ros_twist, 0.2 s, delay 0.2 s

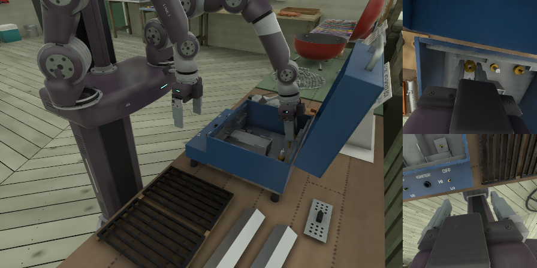R 286 23 207, 0 0 -100, 0 -100 0, 94. L 576 244 115, 26 0 -97, 0 -100 0, 27. Base. Camera 676 -523 594, -44 70 -56, 85 53 0

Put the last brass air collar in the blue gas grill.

right_twist: {linear: {x: 0.000, y: 0.000, z: 0.000}, angular: {x: 0.00, y: 0.00, z: 0.00}}
right_gripper: {position: 0.094}
left_twist: {linear: {x: 0.000, y: 0.000, z: 0.000}, angular: {x: 0.00, y: 0.00, z: 0.00}}
left_gripper: {position: 0.017}
cmd_vel: {linear: {x: 0.000, y: 0.000}, angular: {z: 0.00}}
